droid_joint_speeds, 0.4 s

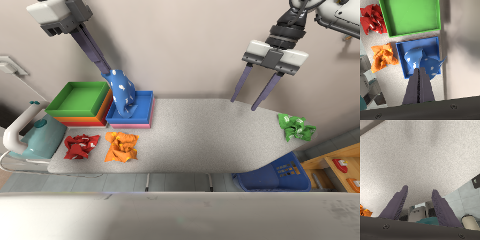R joints 101 48 -90 95 -66 100 -98, 425 -216 1049, -23 16 -96, -54 -84 -1, 58. L joints 122 44 -108 83 -62 93 -53, 503 244 1122, 0 -14 -99, 100 0 0, 2. Torso joints 387. Base. Head 0 55. Camera 142 0 1346, 57 0 -82, 0 -100 0

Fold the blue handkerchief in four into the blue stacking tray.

[-0.10, 0.12, 0.03, -0.11, 0.24, -0.14, 0.34, 0.52, 0.23, -0.22, 0.01, -0.16, 0.17, 0.21, 0.09, 0.96, -0.002, 0.000, 0.000, 0.000, 0.00, 0.00]
